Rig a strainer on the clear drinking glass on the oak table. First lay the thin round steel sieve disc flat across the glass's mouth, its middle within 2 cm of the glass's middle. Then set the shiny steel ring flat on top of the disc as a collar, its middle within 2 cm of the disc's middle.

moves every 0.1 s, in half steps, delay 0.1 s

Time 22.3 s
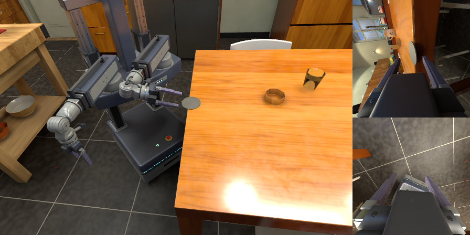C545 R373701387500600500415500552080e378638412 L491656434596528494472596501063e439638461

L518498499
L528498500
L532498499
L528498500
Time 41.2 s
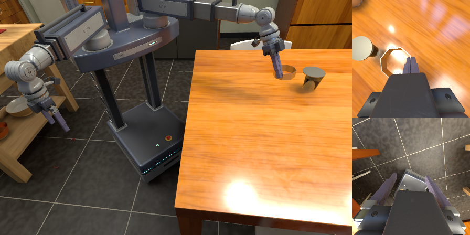C545 R373641387500600500415500552080e378578412 L600631433533585458422500438000e559578472

L560492569497476495500
L545494557498482497500
L530496538499488498500
L517498520
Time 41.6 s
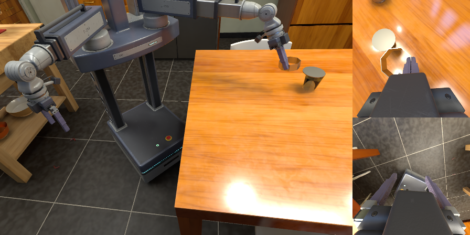C545 R373641387500600500415500552080e378578412 L611630445541583462431500427000e563578481

L506498506500496500500
hold
hold
hold
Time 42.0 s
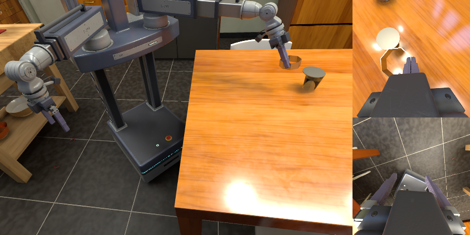C545 R373641387500600500415500552080e378578412 L612630447542583463433500426000e564578482

L508500498
L519500493501500502500
L536502490
L549504485502500503500
L559504481
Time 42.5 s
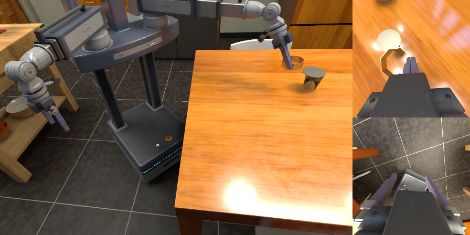C545 R373641387500600500415500552080e378578412 L617631445541583463433500426000e571578480

L563504481504500502500
L562504484
L561504482504500502500
L554506484503500505500
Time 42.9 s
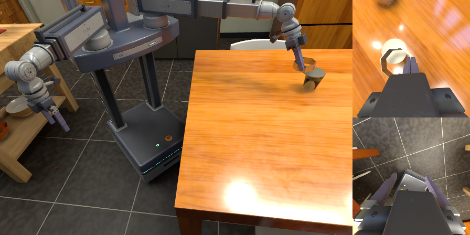C545 R373641387500600500415500552080e378578412 L630632441539585465433500426000e584578474

L543508486506500506500
L527510491507500508500
L514512492508500509500
L505510497508500509500
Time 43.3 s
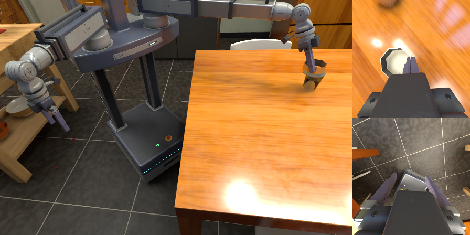C545 R373641387500600500415500552080e378578412 L637633439536588468433500426000e592578471

L503508498506500506500
hold
L500500500501500502500
hold
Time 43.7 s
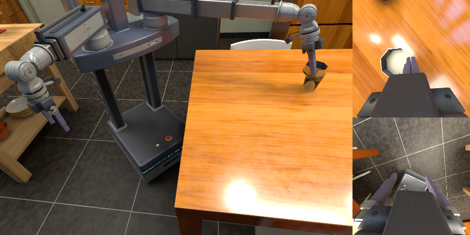C545 R373641387500600500415500552080e378578412 L638635438531591472433500426000e596578468

hold
L500498500500500500527
hold
hold
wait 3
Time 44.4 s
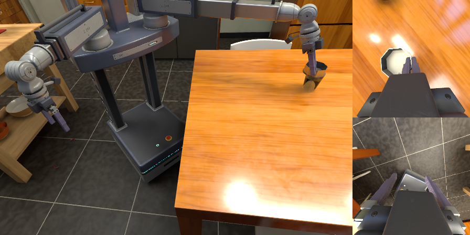C545 R373641387500600500415500552080e378578412 L638635438531591472433500426013e596578468

hold
hold
hold
L497494502497500495500
L495486503492500491500
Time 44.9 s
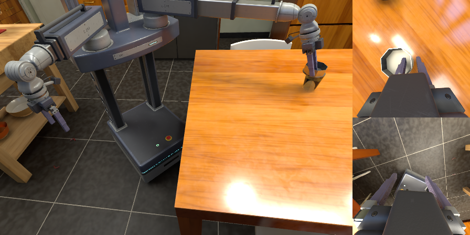C545 R373641387500600500415500552080e378578412 L638635438531591472433500426027e595578468

L489476509485502483500
L487464513480502477500
L479454519475500473500
L472446524474500471500
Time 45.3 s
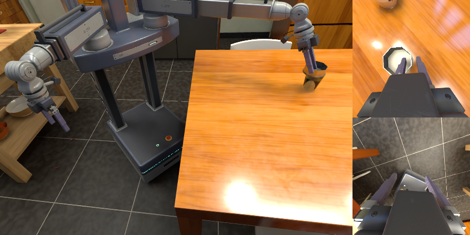C545 R373641387500600500415500552080e378578412 L636630440542582462432500426027e585578477

L459444536475500473500
L447446548476500475500
L438448556480500477500
L437452558482500478500
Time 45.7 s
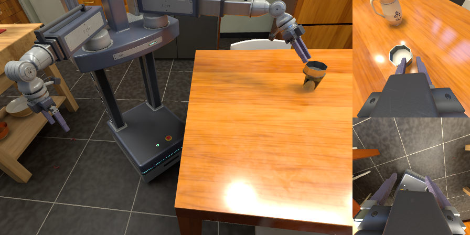C545 R373641387500600500415500552080e378578412 L627620448555566449432500426027e567578492

L447462548485500483500
L466474532491498489500
L483486515
L496494505499500498500
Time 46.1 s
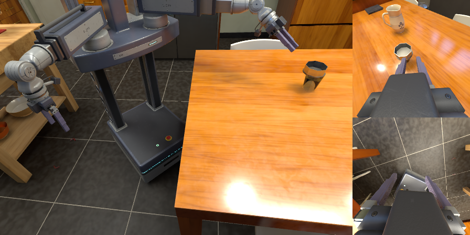C545 R373641388500600500415500552080e378578412 L618613456561556444433500426027e556578500

hold
hold
hold
hold
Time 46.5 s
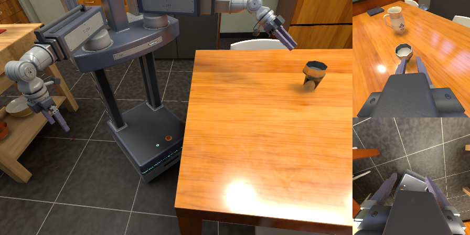C545 R373641387500600500415500552080e378578412 L617613457562555444433500426027e556578501

hold
hold
hold
hold
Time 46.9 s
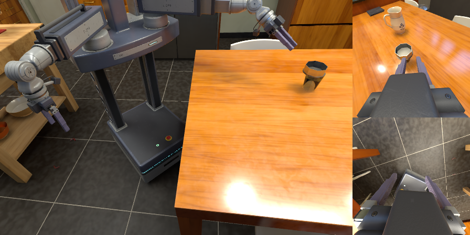C545 R373641387500600500415500552080e378578412 L617613457562555444433500426027e556578501

hold
hold
